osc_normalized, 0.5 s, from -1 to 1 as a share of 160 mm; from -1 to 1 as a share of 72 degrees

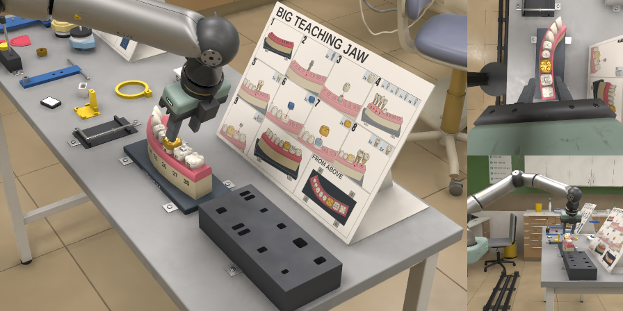R 631 38 135, -5 42 -91, 99 11 0, 40. Camera 112 -910 809, 46 69 -56, 83 -55 0

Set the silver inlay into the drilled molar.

[-0.129, -0.017, 0.336, 0.000, 0.000, 0.000, 0.27]
